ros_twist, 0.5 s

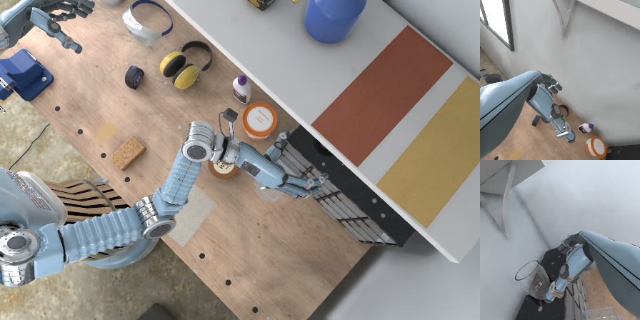R 648 -487 408, 89 -14 -44, -14 -99 4, 108, tips 16 23 126, 25 155 127, 6 155 127, -12 156 122, -27 155 104. L 498 48 518, 43 -71 -56, -65 -67 35, 108, tips 16 -23 126, 25 -155 127, 7 -155 127, -11 -156 122, -28 -156 103. Camera 424 -491 1244, 14 12 -98, 70 -72 1

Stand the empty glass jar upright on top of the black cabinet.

right_twist: {linear: {x: -0.024, y: 0.005, z: 0.012}, angular: {x: 0.00, y: 0.00, z: 0.00}}
right_gripper: {position: 0.108}
right_thumb: {thumb_x: 0.000, thumb_y: 0.000, thumb_z: 0.000}
right_index: {index_x: 0.000, index_y: 0.000, index_z: 0.000}
right_middle: {middle_x: 0.000, middle_y: 0.000, middle_z: 0.000}
right_ring: {ring_x: 0.000, ring_y: 0.000, ring_z: 0.000}
right_little: {little_x: 0.000, little_y: 0.000, little_z: 0.000}
left_twist: {linear: {x: 0.000, y: 0.001, z: 0.000}, angular: {x: 0.00, y: 0.00, z: 0.00}}
left_gripper: {position: 0.108}
left_thumb: {thumb_x: 0.000, thumb_y: 0.000, thumb_z: 0.000}
left_index: {index_x: 0.000, index_y: 0.000, index_z: 0.000}
left_middle: {middle_x: 0.000, middle_y: 0.000, middle_z: 0.000}
left_ring: {ring_x: 0.000, ring_y: 0.000, ring_z: 0.000}
left_little: {little_x: 0.000, little_y: 0.000, little_z: 0.000}
